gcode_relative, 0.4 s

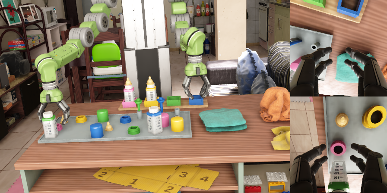R 632 -395 49, 0 0 -100, 1 100 0, 64, tips 19 -40 147, 18 40 147, -18 40 147, -18 -40 147. L 558 230 101, 0 0 -100, -14 99 0, 34, tips 18 25 146, 18 -25 146, -18 -25 146, -18 25 146. Base. Camera 2099 88 594, -95 -5 -30, -3 100 -8

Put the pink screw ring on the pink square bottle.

T1 G91 G1 X-0.2 Y0.0 Z-1.8 A0.0 B0.0 C0.0 S60.7
T1 M100 (thumb) 0.0 3.5 0.0
T1 M100 (index) 0.0 -3.5 0.0
T1 M100 (middle) 0.0 -3.3 0.0
T1 M100 (ring) 0.0 3.3 0.0
T2 G91 G1 X1.1 Y-0.8 Z3.6 A0.0 B0.0 C0.0 S38.5
T2 M100 (thumb) 0.0 4.3 -0.2
T2 M100 (index) 0.0 -4.0 -0.2
T2 M100 (middle) 0.0 -4.9 0.0
T2 M100 (ring) 0.0 5.0 0.0
